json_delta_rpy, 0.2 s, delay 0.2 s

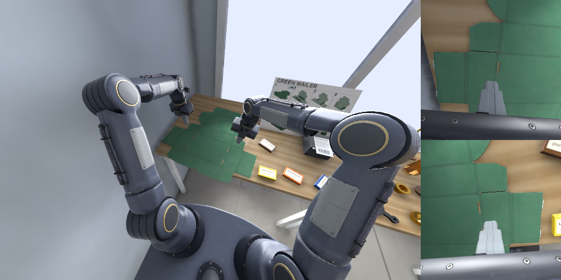R 490 28 898, 2 12 -99, -11 -99 -12, 0. L 524 329 898, -2 -12 -99, -11 -99 12, 0. Base. Camera 44 25 1446, 58 20 -79, 32 -95 0

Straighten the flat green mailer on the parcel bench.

{"right": {"position": {"x": -0.1, "y": 0.7, "z": -31.8}}, "left": {"position": {"x": 0.1, "y": 0.6, "z": -32.2}}}
